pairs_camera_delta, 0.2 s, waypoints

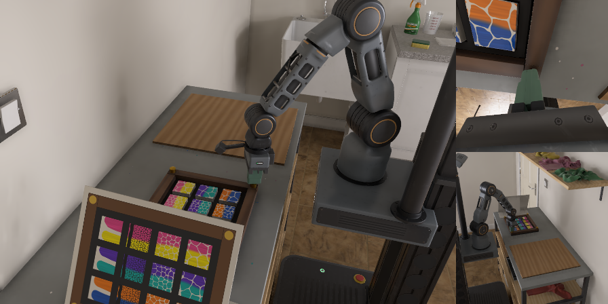R 74 76 1143, -5 84 54, -11 -54 83, 0. Base. Camera 737, 4 -84 -54

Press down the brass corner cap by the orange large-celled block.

position x=+0 y=+7 z=+4 rotation rx=+0.1 ry=+0.2 rz=-0.4 | base forward=+0 left=+0 turn_left=+0.0
